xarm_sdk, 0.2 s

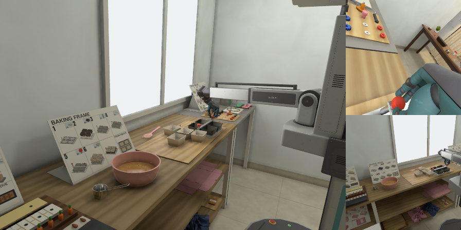R 769 -180 95, 1 0 -100, -58 -82 -1, 16, tips 14 29 122, 24 60 122, 6 60 123, -8 28 64, -17 31 56. Base. Camera -222 1418 570, 64 -72 -25, -74 -67 4
arm.set_servo_cartesian([769.5, -180.1, 95.3, -179.7, -0.5, -35.1])
arm.set_gripper_position(148)
arm.move_thumb(14.4, 28.6, 121.7)
arm.move_index(24.4, 59.8, 122.4)
arm.move_middle(5.8, 59.8, 122.6)
arm.move_ring(-7.5, 28.2, 64.1)
arm.move_little(-16.7, 30.5, 56.1)
base.move(0.0, 0.0, 0.0)

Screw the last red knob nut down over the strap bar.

arm.set_servo_cartesian([769.4, -179.8, 95.2, -179.8, 0.1, -40.7])
arm.set_gripper_position(14)
arm.move_thumb(17.3, 47.7, 115.3)
arm.move_index(22.2, 49.9, 119.7)
arm.move_middle(5.5, 50.7, 118.7)
arm.move_ring(-7.8, 28.4, 63.4)
arm.move_little(-16.2, 30.4, 57.5)
base.move(0.0, -0.1, 0.0)
